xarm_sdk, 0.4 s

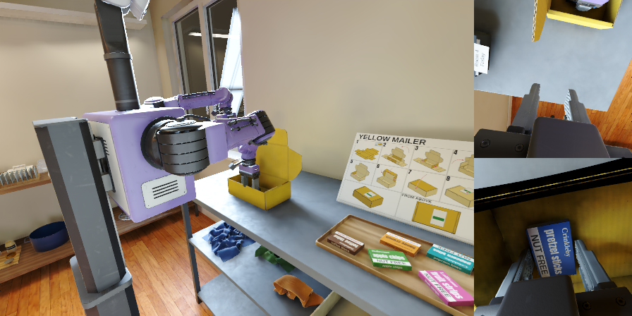R 545 61 23, 0 0 -100, -4 -100 0, 62. L 600 254 246, 0 -6 -100, -100 4 0, 38. Base. Camera -155 -670 469, 63 73 -27, 74 -67 -8
right.set_servo_cartesian([544.6, 61.4, 22.7, -180.0, 0.0, -2.6])
right.set_gripper_position(559)
left.set_servo_cartesian([600.1, 254.4, 245.9, -179.8, -3.2, -92.3])
left.set_gripper_position(339)
base.move(0.0, 0.0, 0.0)

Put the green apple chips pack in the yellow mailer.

right.set_servo_cartesian([543.3, 45.4, 111.7, -179.6, 0.2, -2.1])
right.set_gripper_position(595)
left.set_servo_cartesian([600.0, 254.5, 246.0, -179.8, -3.2, -92.3])
base.move(0.1, 0.0, 0.0)
